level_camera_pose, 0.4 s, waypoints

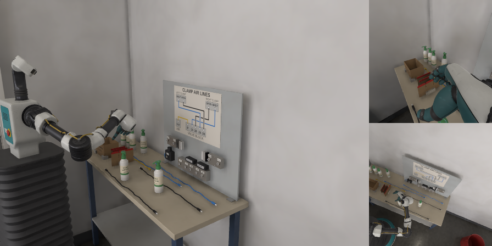R -408 524 1715, -61 73 30, 25 -19 95, 75, tips 15 2 124, 21 92 125, 4 92 125, -12 93 122, -28 93 108. Base. Camera 809, 0 26 97, 100 0 0
R398631679439573530525481595075t500500500i500500500m500500500r500500500l500500500 B500500500

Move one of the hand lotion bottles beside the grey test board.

R399631677439573531525481595075t500500501i500501501l500501499
